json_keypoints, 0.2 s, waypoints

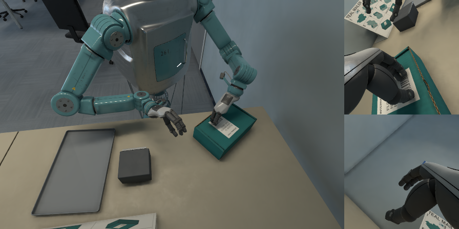R 431 -245 958, 88 -6 -47, 47 -3 88, 63, tips 15 8 124, 21 85 126, 4 86 125. L 469 -28 877, 0 -1 -100, -11 99 -1, 33, tips 15 -21 124, 21 -70 125, 4 -68 125. Base. Camera 644 -485 1464, -45 43 -78, 70 72 0
{"right": {"points": [325.5, -238.3, 1014.6, 412.0, -244.3, 921.8, 450.6, -246.7, 995.2], "thumb": [14.9, 7.8, 124.4], "index": [21.1, 85.3, 125.6], "middle": [3.6, 86.0, 125.4]}, "left": {"points": [468.8, -27.4, 997.2, 466.0, -1.5, 877.0, 472.0, -54.5, 877.3], "thumb": [14.8, -21.1, 124.1], "index": [21.4, -70.5, 125.4], "middle": [4.3, -68.4, 124.9]}, "base": [0.0, 0.0, 0.000]}

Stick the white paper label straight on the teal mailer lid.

{"right": {"points": [326.1, -238.5, 1014.3, 412.5, -244.4, 921.3, 451.4, -246.9, 995.0], "thumb": [15.0, 7.5, 124.3], "index": [21.1, 85.6, 125.6], "middle": [3.7, 86.2, 125.4]}, "left": {"points": [469.6, -26.6, 1004.2, 465.3, 10.1, 884.2, 473.6, -63.2, 884.2], "thumb": [14.9, -12.4, 125.0], "index": [21.4, -80.7, 125.9], "middle": [3.8, -80.0, 126.4]}, "base": [0.1, 0.0, 0.000]}
